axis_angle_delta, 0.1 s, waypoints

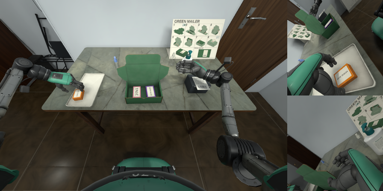R 603 -205 933, 0 100 -9, 100 0 -1, 40, tips 15 19 124, 21 75 125, 4 75 126, -13 75 122, -27 77 109. L 529 424 825, 17 3 -99, -18 98 0, 71, tips 15 -4 125, 23 -90 125, 7 -90 125, -10 -40 66, -22 -39 60. Base. Head 0 45. Camera 137 0 1282, 61 0 -79, 0 -100 0

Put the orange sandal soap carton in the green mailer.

right rotation: -0.38 -0.59 0.71 0.5; thumb: 0.0 -0.1 0.0; index: 0.0 0.0 0.0; middle: 0.0 0.0 0.0; ring: 0.1 -0.1 0.0; little: 0.0 0.0 0.0
left position: 0.1 -0.1 -0.7; rotation: 0.94 -0.30 0.13 0.4; gripper: 7.2; thumb: 0.0 0.1 0.0; index: 0.0 0.0 0.0; middle: -0.1 -0.1 0.0; ring: 0.0 0.0 0.0; little: 0.0 0.0 0.0
base: 0.1 0.0 0.0
head: 0.2 -0.1
